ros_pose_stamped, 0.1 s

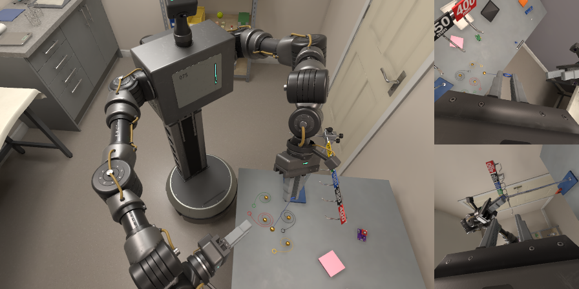R 673 -218 500, -7 99 -7, -4 -8 -100, 36. L 678 -60 502, 39 -38 -84, -25 -92 30, 18. Base. Camera 785 -365 1106, -49 33 -81, 58 81 -2
right_pose: {position: {x: 0.6734, y: -0.2176, z: 0.4996}, orientation: {x: -0.732, y: -0.011, z: 0.040, w: 0.680}}
right_gripper: {position: 0.0357}
left_pose: {position: {x: 0.6779, y: -0.0602, z: 0.5016}, orientation: {x: 0.954, y: -0.090, z: 0.223, w: 0.179}}
left_gripper: {position: 0.0177}
base: {forward: 0.0000, left: 0.0000, turn_left: 0.000}

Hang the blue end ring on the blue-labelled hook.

right_pose: {position: {x: 0.6737, y: -0.2176, z: 0.4994}, orientation: {x: -0.732, y: -0.011, z: 0.040, w: 0.680}}
left_pose: {position: {x: 0.6779, y: -0.0465, z: 0.5036}, orientation: {x: 0.962, y: -0.006, z: 0.217, w: 0.164}}
left_gripper: {position: 0.0129}
base: {forward: -0.0002, left: 0.0000, turn_left: 0.000}
